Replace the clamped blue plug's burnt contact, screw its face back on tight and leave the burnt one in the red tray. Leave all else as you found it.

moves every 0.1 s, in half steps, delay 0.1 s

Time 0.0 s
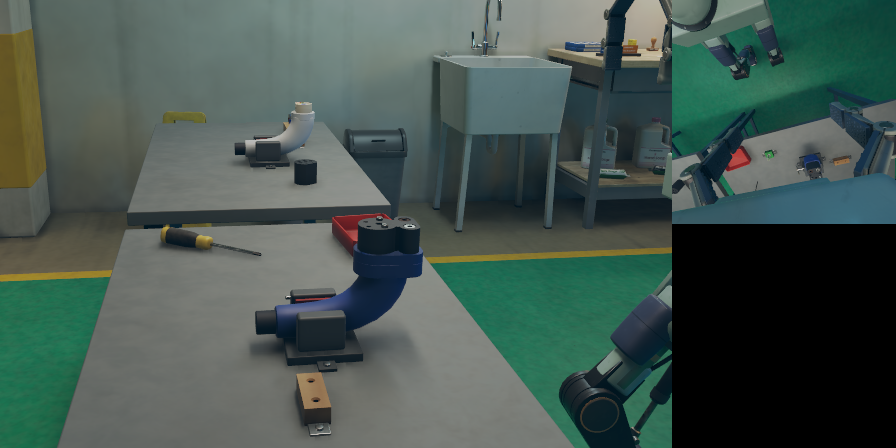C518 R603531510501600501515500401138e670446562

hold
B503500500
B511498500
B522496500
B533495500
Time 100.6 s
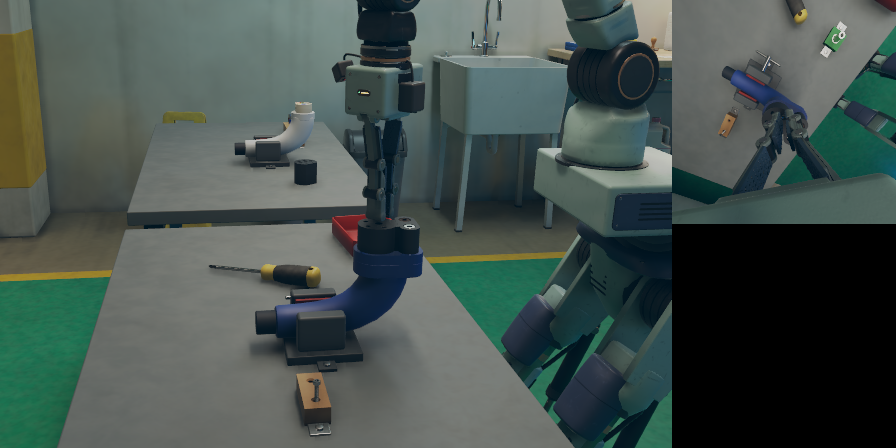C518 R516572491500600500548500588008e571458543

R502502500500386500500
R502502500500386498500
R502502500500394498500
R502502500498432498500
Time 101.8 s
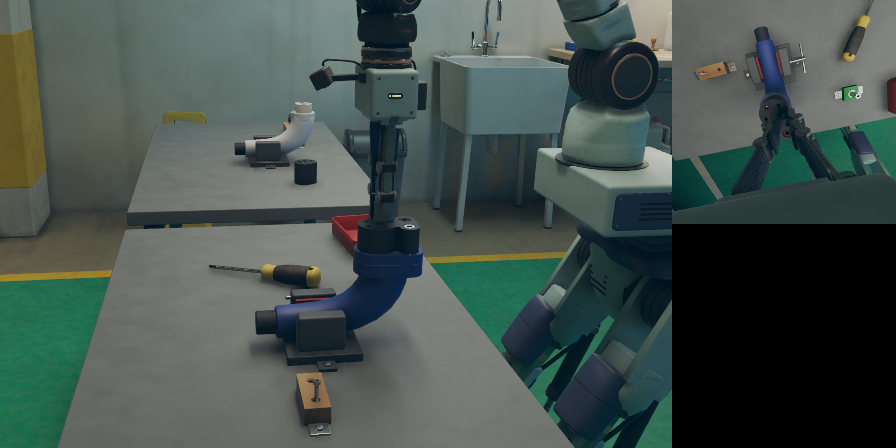C518 R517573492500600500490500600015e568458546

R500498500500612500500
R500500500500614500500e520496478
R500500500500614500500
R500500498500612502500
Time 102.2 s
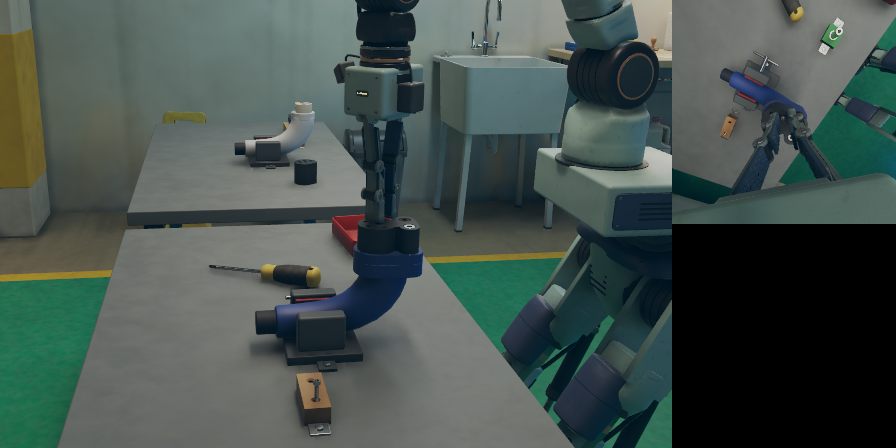C518 R516572492501600500568500573015e572458542

R500500500502604500500
R500500500500566500500
R500502500500524500500
R500500502
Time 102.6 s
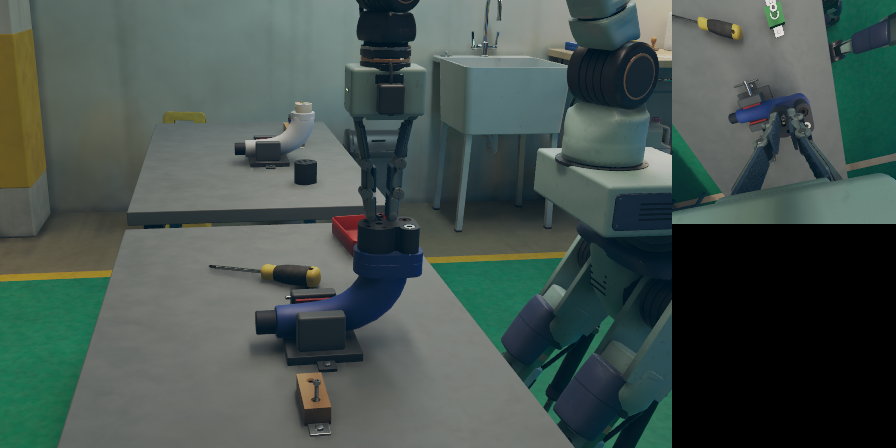C518 R516572491500600499599500512015e574457539

hold
hold
hold
R500502500500454500485
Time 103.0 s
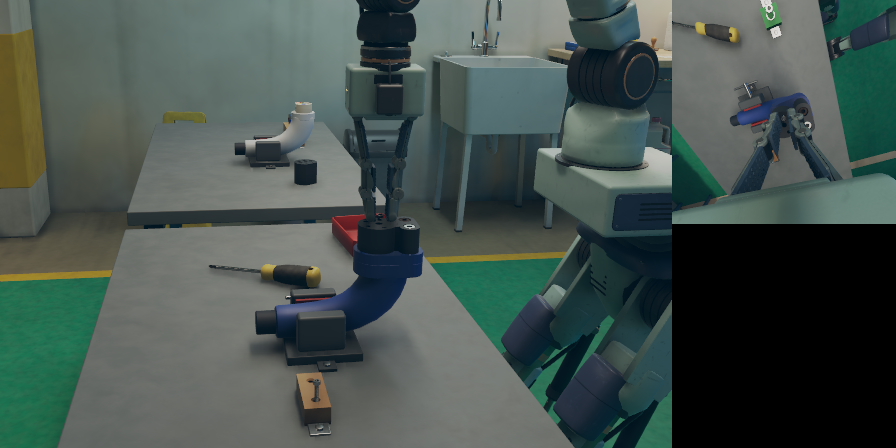C518 R516572492500600500600500509015e574457538

R500502500500408500500
R500500500500392500500
R502496500500392500500
R502494500500392500500
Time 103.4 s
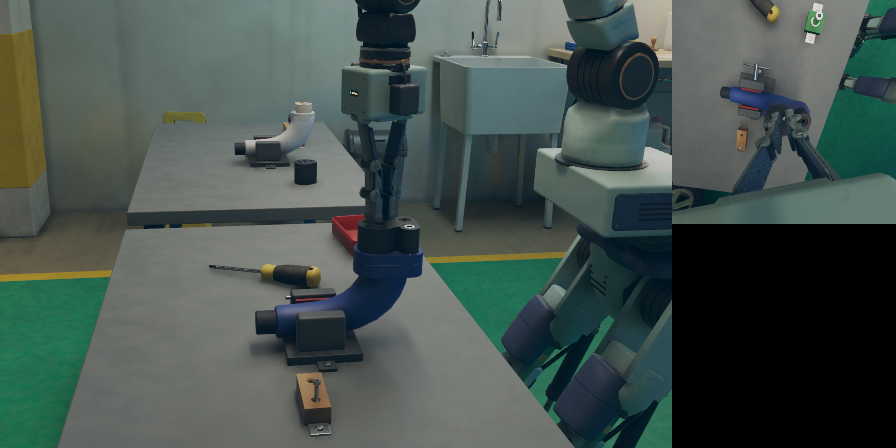C518 R516573491500600500574500567008e572458541

R502494500500392498500
R502492500500392498500
R502490500500392500500
R502494500498390500500e492502516
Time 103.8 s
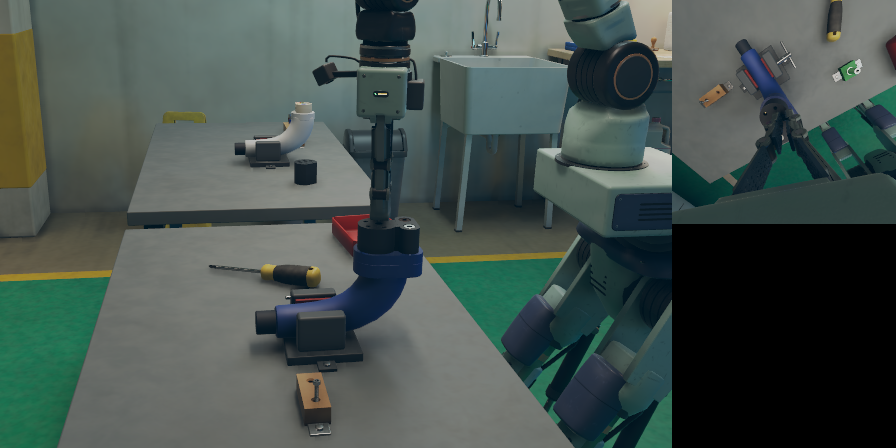C518 R516572491500600501502499600008e569458545

R500500500498398498500
R500502500500438500500
R500502500500476500500
R500500500500496500500
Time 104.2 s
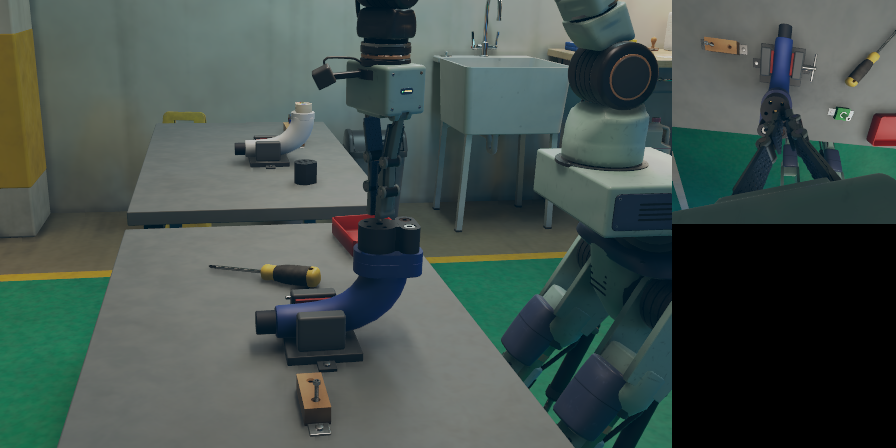C518 R516571492500600500446500584008e568459548

hold
hold
hold
R500482500
R500462500
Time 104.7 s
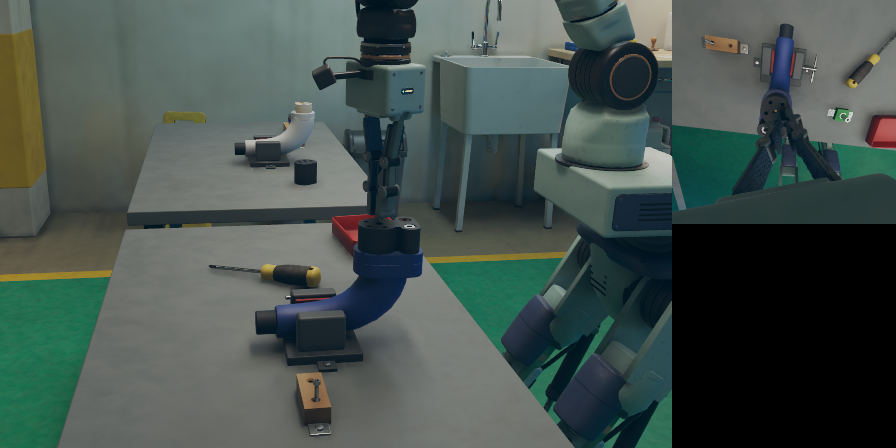C518 R516571492500600500446500584008e567459548

R500452500
R498452496500504500500
R494444490500514500500
R490440478500524500500
